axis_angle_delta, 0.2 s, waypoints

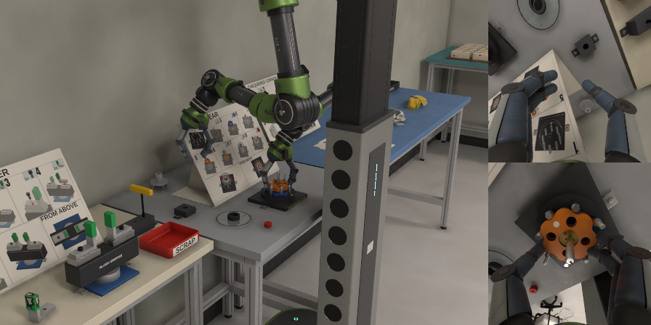R 154 18 64, 1 0 -100, -52 -85 0, 69, tips 0 -46 145, 12 46 147, -12 34 146. L 351 219 192, 0 0 -100, 65 76 1, 36, tips 0 27 145, 12 -26 146, -12 -26 147. Base. Camera -832 1705 856, 52 -78 -35, -83 -56 0

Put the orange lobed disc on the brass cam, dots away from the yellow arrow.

right position: 0.0 -0.1 -0.4; gripper: 5.4; thumb: 0.0 0.8 0.0; index: 0.0 -0.7 0.0; middle: 0.0 -0.8 -0.1
left position: 0.0 0.0 0.0; gripper: 3.6; thumb: 0.0 0.1 0.0; index: 0.0 0.0 0.0; middle: 0.0 0.0 0.0
base: 0.0 0.0 0.0
